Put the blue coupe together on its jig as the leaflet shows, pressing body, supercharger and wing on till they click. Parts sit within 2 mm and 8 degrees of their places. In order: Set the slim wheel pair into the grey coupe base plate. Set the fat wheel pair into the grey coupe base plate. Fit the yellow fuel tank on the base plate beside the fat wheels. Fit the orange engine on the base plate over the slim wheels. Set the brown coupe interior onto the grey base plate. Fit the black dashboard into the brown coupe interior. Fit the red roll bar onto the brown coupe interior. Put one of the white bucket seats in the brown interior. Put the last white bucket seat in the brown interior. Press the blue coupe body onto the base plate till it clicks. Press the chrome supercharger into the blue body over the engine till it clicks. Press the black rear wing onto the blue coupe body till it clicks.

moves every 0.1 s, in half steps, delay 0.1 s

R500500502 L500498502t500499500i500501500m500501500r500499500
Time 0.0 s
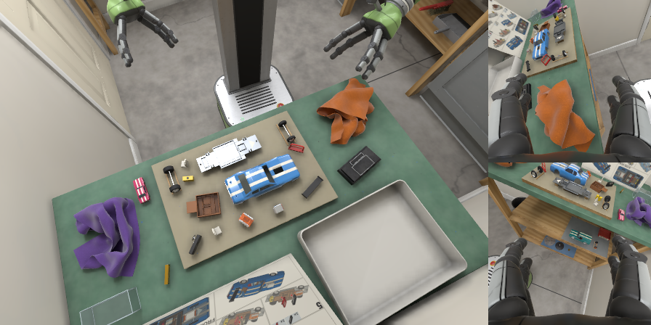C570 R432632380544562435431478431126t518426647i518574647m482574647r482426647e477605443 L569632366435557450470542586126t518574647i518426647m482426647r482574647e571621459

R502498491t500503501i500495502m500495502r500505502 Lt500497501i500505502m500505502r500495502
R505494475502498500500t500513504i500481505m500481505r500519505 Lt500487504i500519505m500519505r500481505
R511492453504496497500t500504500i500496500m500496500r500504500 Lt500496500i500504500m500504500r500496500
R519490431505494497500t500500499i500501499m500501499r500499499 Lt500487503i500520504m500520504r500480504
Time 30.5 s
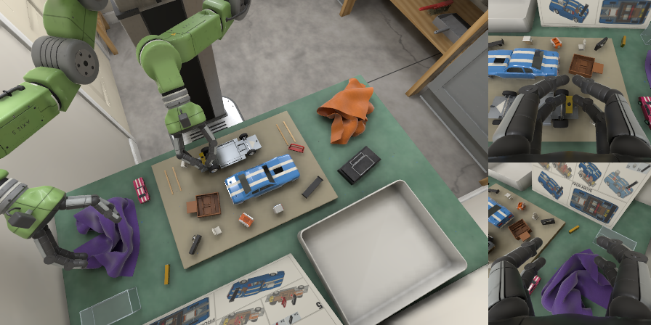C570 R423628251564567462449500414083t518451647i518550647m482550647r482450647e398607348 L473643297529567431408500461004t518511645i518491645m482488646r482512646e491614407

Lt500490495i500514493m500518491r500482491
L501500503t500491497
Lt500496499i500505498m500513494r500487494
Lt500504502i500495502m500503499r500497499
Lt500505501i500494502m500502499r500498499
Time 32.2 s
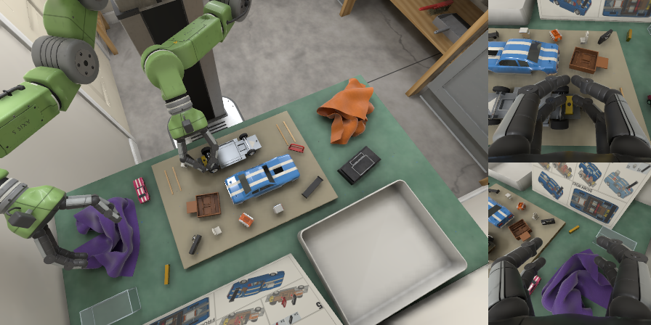C570 R423628251564567462449500414083t518451647i518550647m482550647r482450647e398607348 L473649297530567432408500460000t518508644i518495643m482489646r482511646e491616407

Lt500494498i500508496r500483492
Lt500498499i500503498m500512495r500488495
Lt500505501i500494502m500503499r500498499
Lt500509503i500488504m500496501r500504501
Lt500509503m500495501r500505501
Lt500505502m500495501r500505501
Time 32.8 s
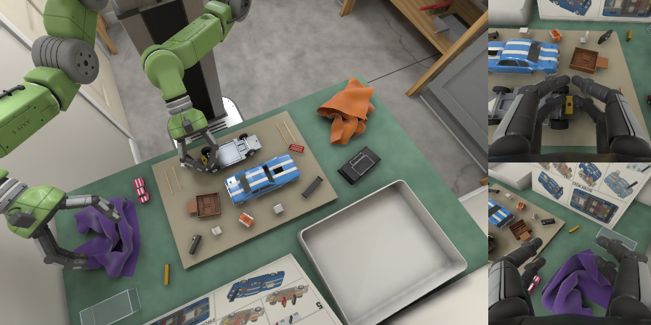C570 R423628251564567462449500414083t518451647i518550647m482550647r482450647e398607348 L473649297530567432408500460005t518512645i518491644m482488646r482512646e491616407

Lr500503500
Lm500496501r500501500
hold
Lt500499500i500501500m500496501
hold
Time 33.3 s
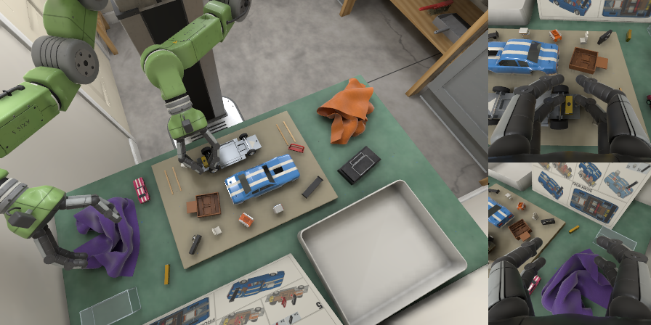C570 R423628251564567462449500414083t518451647i518550647m482550647r482450647e398607348 L473649297530567432408500460017t518517647i518484646m482485646r482517646e491616407

R503498503499498502500t500503500i500498500m500498500r500502500 L503498503m500496502
R507498503492492508500t500505500i500495500m500495500r500505500 L504482502502500501500
R514500504486484513500t500507500i500493500m500493500r500507500 L513464501504502502500m500496502
R524502506477474523500t500510500i500489500m500489500r500511500 L542458494514506504500m500499500
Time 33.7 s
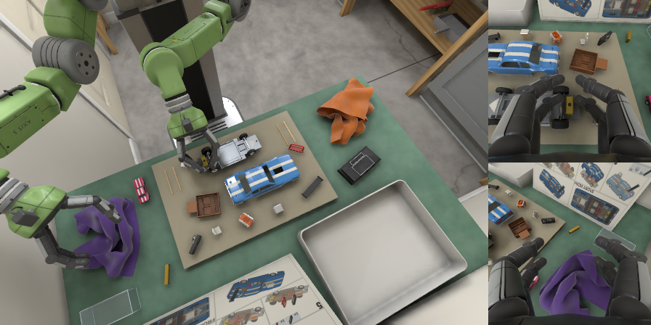C570 R424628251563568462452495412077t518454647i518547647m482547647r482453647e398607347 L473646297529567432408500460015t518516647i518485646m482482648r482516646e491615407

R533500505469464530500i500488500m500488500r500512500 L575462489526510509500m500502499
R537500505468460534500t500507500i500488500m500488500r500512500 L594472484532514512500
R537502505467458536500t500505500i500495500m500495500r500505500 L603478484534516512500i500499500m500502499
R536502507467456536500t500505500i500495500m500495500r500505500 L607480485533516510500
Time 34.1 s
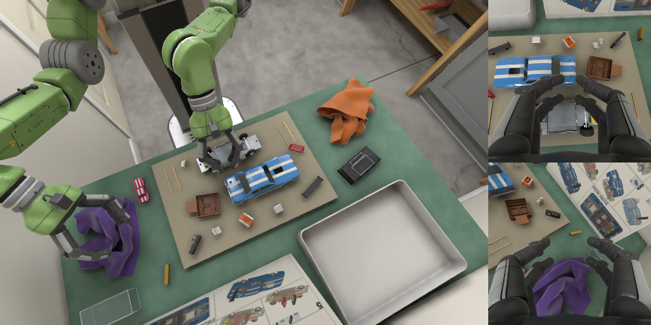C570 R430629252557573462481467407054t518464647i518534647m482534647r482466647e400609348 L489640295519581445405501469015t518516647i518485646m482483647r482516646e491611403

R534502506467454536500t500505500i500496500m500496500r500504500 L607482490529516508500
R534502506469454537500t500505499i500492499m500492499r500508499 L605482495524516506500
R536502507471454537500t500515496i500478494m500478494r500522494 L604482501520516504500
R536502507472452536500t500501500i500500499m500500499r500499500 L603482510512516503500
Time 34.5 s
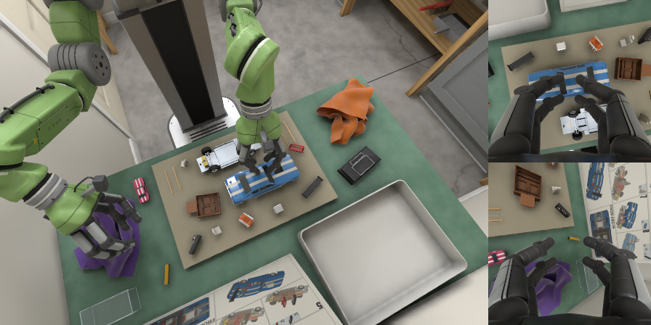C570 R438630252549579462525446419040t518471646i518527646m482527646r482473646e404610347 L512637293508592461402500481016t518516647i518484646m482484647r482516646e496605391

R536502507474452535500i500506501m500506501r500494501 L602482516504516502500
R536500507474450535500 L602484527496516500500
R536502507475450537500 L600484535490518498500
R534502506476450535500 L598484540486518498500
